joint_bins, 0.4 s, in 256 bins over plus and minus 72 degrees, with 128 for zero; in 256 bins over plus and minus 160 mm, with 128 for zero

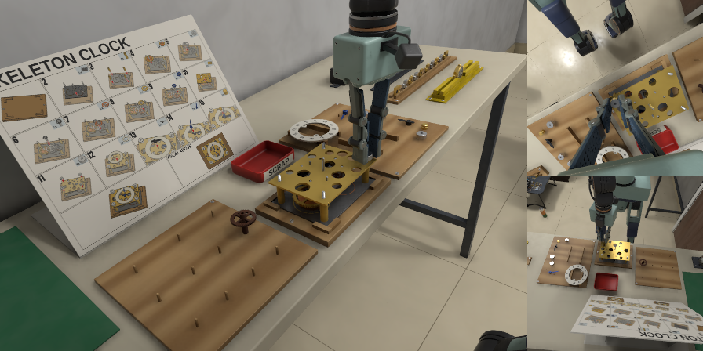R joints 50 29 47 127 -35 37 -145, 400 -64 75, 0 0 -100, 24 97 0, 18. Torso joints 344. Base. Camera 130 451 396, 60 -60 -53, -75 -65 -11

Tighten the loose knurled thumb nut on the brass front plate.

110 122 107 127 146 123 200 22 128 128 128 128
